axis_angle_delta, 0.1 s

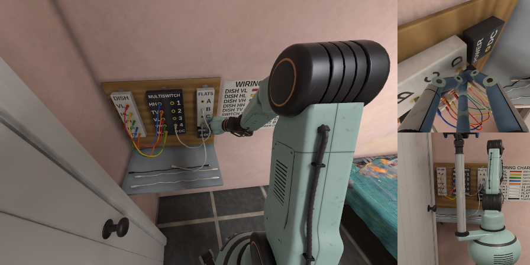R 543 -87 1066, 80 34 -50, -58 65 -49, 0, tips 0 -1 143, 9 4 147, -9 3 146. Base. Head -25 43. Camera 46 176 1544, 66 -31 -69, -42 -91 0

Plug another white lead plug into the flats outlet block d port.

position: 0.2 -0.1 0.0; rotation: -0.20 -0.79 -0.59 0.1; gripper: 3.8; thumb: 0.0 2.1 -1.7; index: -3.6 -2.0 -3.5; middle: 3.5 -1.8 -3.3
base: 0.0 0.0 0.0
